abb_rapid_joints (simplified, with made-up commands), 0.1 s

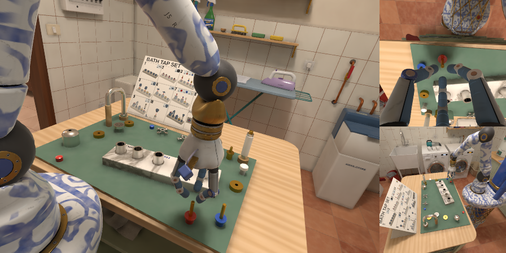R joints 10 11 -37 129 10 42 -117, 298 -231 106, 0 0 -100, 45 90 0, 21, tips 0 -19 147, 16 9 147, -16 9 147. Torso joints 539. Base. Camera -48 -334 440, 84 33 -44, 42 -90 13
MoveAbsJ [10.1,11.4,-36.7,129.2,10.2,42.1,-117.4], v10, fine, tool0;
g_MoveTo 21.2;
Set_thumb [0.0,-18.6,146.9];
Set_index [16.4,9.1,146.7];
Set_middle [-16.2,9.0,146.7];
Set_torso [538.8];
Set_base [0.0,0.0,0.0];

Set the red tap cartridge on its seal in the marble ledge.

MoveAbsJ [10.7,13.1,-36.2,130.1,11.4,39.4,-117.9], v80, fine, tool0;
g_MoveTo 21.7;
Set_thumb [0.0,-18.6,147.2];
Set_index [16.7,9.2,146.9];
Set_middle [-16.5,9.1,146.8];
